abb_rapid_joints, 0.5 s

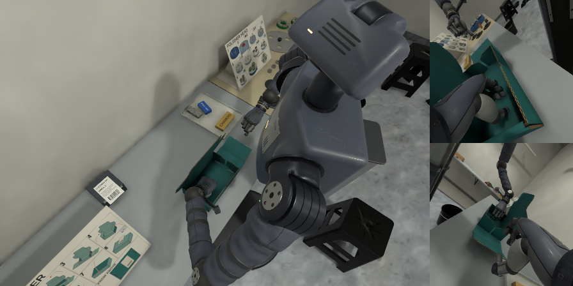R joints -49 71 -27 100 0 40 11, 148 -285 110, 21 40 -89, 33 83 45, 29, tips 16 17 107, 16 78 107, 6 44 74, -10 40 67, -21 39 60. L joints 25 32 -81 91 68 -42 -68, 271 34 18, 6 -4 -100, 37 93 -1, 24, tips 14 -28 124, 21 -66 125, 4 -67 125, -13 -67 121, -28 -70 109. Torso joints 912. Base. Camera 219 408 1077, 7 -52 -85, -97 -23 6
T_ROB_R: MoveAbsJ [-48.6,71.2,-26.7,100.3,0.5,40.3,11.3], vmax, fine, tool0;
T_ROB_R: g_MoveTo 29.3;
T_ROB_R: Set_thumb [15.8,16.5,106.7];
T_ROB_R: Set_index [16.3,78.0,107.2];
T_ROB_R: Set_middle [6.4,43.7,74.2];
T_ROB_R: Set_ring [-9.9,40.2,66.5];
T_ROB_R: Set_little [-21.3,39.0,59.8];
T_ROB_L: MoveAbsJ [24.8,32.2,-80.9,91.1,68.1,-41.7,-68.1], vmax, fine, tool0;
T_ROB_L: g_MoveTo 23.8;
T_ROB_L: Set_thumb [14.4,-27.6,124.0];
T_ROB_L: Set_index [21.2,-65.9,125.1];
T_ROB_L: Set_middle [4.3,-67.0,125.4];
T_ROB_L: Set_ring [-12.9,-67.4,121.2];
T_ROB_L: Set_little [-28.1,-70.1,109.4];
Set_torso [911.5];
Set_base [0.0,0.0,0.0];

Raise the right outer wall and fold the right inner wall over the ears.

T_ROB_R: MoveAbsJ [-28.9,61.0,-41.2,93.4,-12.6,32.8,23.8], vmax, fine, tool0;
T_ROB_R: g_MoveTo 29.1;
T_ROB_R: Set_thumb [15.7,17.0,105.8];
T_ROB_R: Set_index [16.3,78.1,107.2];
T_ROB_R: Set_middle [5.9,43.7,74.3];
T_ROB_R: Set_ring [-10.0,40.7,66.3];
T_ROB_R: Set_little [-20.7,39.0,59.8];
T_ROB_L: MoveAbsJ [24.3,31.6,-81.3,89.2,67.4,-41.1,-68.5], vmax, fine, tool0;
T_ROB_L: g_MoveTo 34.3;
T_ROB_L: Set_thumb [19.4,-25.6,125.0];
T_ROB_L: Set_index [21.0,-82.0,127.1];
T_ROB_L: Set_middle [4.3,-67.4,125.0];
T_ROB_L: Set_little [-28.0,-70.0,109.3];
Set_torso [910.5];
